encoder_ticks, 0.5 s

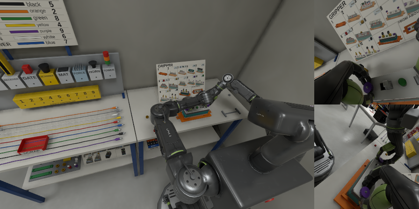R joints 71 42 -60 72 107 -91 -71, 516 -219 93, -2 0 -100, -16 99 1, 26, tips 14 26 124, 23 67 125, 5 66 125, -10 42 56, -22 42 51. L joints 86 4 -89 87 49 -98 100, 519 -50 94, 1 0 -100, -94 -34 -1, 24, tips 14 -26 124, 23 -66 125, 6 -65 125, -10 -43 56, -22 -42 51. Torso joints 351. Base. Camera -40 388 815, 65 -24 -72, -29 -96 7
2857,2527,1366,2863,3267,1015,1242,26,14,26,124,23,67,125,5,66,125,-10,42,56,-22,42,51,3029,2089,1035,3038,2608,931,3187,24,14,-26,124,23,-66,125,6,-65,125,-10,-43,56,-22,-42,51,351,0,0,2048

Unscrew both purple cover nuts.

2857,2527,1366,2864,3266,1015,1243,26,14,26,123,23,67,125,5,67,125,-11,43,56,-22,42,51,3029,2091,1035,3041,2608,930,3187,23,14,-27,124,23,-65,125,6,-65,124,-10,-43,56,-21,-41,52,351,0,0,2048
